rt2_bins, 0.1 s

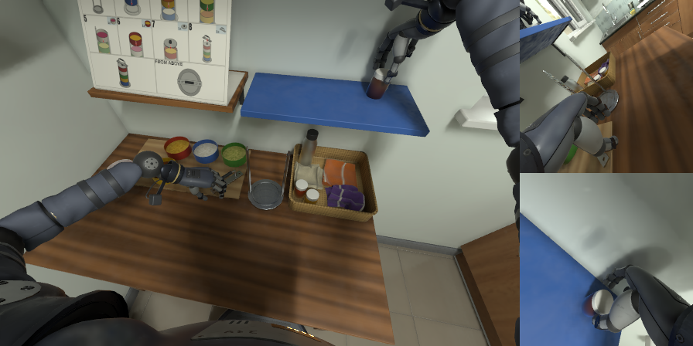R 717 -243 438, 0 0 -100, 100 8 0, 61, tips 15 10 124, 24 86 126, 6 85 125, -10 40 66, -22 39 59. L 458 218 113, 6 -17 -98, -29 94 -18, 40, tips 15 -20 125, 21 -75 125, 4 -75 125, -13 -75 122, -28 -77 109. Base. Head 8 52. Camera 125 11 699, 61 9 -79, 14 -99 0

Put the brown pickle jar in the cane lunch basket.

0 128 128 126 128 128 128 100 128 123 128 128 128 128 128 131 128 128 128 130 128 128 128 128 128 128 128 128 128 148 128 128 128 128 128 128 128 128 128 128 128 128 128 128 128 128 128 128 128 128
